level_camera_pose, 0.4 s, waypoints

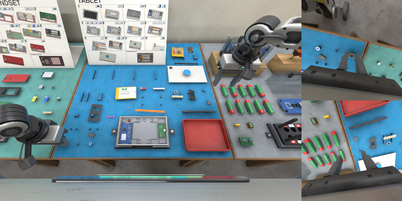R 290 407 336, 0 100 0, -100 0 4, 58. L -325 494 124, 0 100 0, -100 0 0, 21. Base. Head 0 58. Camera 519, 0 85 53, 100 0 0
R572602334500600500400500504058 L419624281500600500400500500021 B500500500 E500500

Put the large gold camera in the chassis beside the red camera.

L419624281500600500400500500010 E500499
